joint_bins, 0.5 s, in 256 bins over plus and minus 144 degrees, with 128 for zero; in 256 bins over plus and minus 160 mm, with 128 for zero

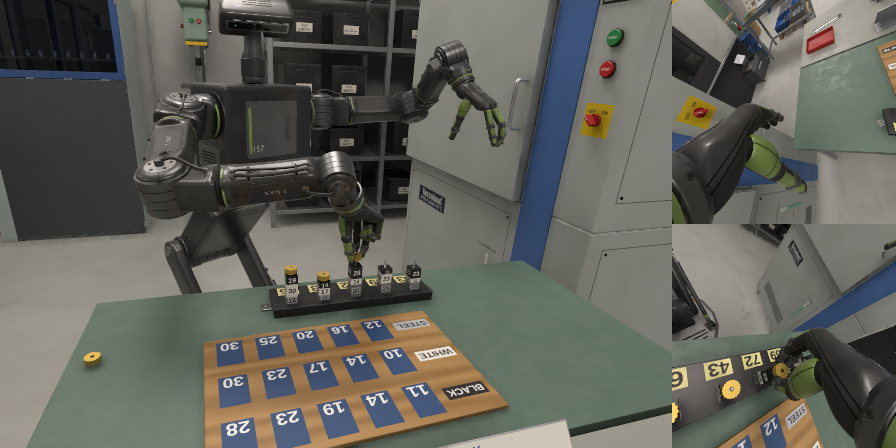R joints 71 34 -71 88 104 -73 -58, 465 -62 120, 3 4 -100, -27 96 3, 18, tips 15 29 124, 24 62 125, 7 63 125, -10 42 56, -22 42 51. L joints 93 65 -62 103 76 -90 35, 501 330 336, 0 0 -100, -100 0 0, 96, tips 15 12 123, 21 -106 124, 4 -106 125, -13 -107 122, -28 -104 102. Torso joints 352. Base. Camera 994 -674 480, -65 68 -34, 71 70 3

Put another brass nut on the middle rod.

128 127 127 127 127 127 129 9 128 128 128 128 128 128 128 128 128 128 128 128 128 128 128 128 128 128 128 128 128 128 255 128 128 128 128 128 128 128 128 128 128 128 128 128 128 128 128 128 128 128
